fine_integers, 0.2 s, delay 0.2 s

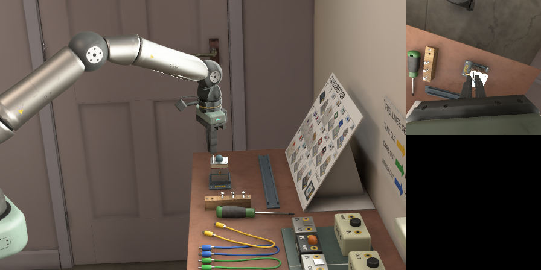R 709 -53 118, 0 0 -100, 21 98 0, 7. Base. Camera -308 -1557 845, 51 78 -35, 82 -56 -5
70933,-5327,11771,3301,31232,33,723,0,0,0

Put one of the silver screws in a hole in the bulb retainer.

70924,-5326,9913,3301,31234,35,477,6,3,0
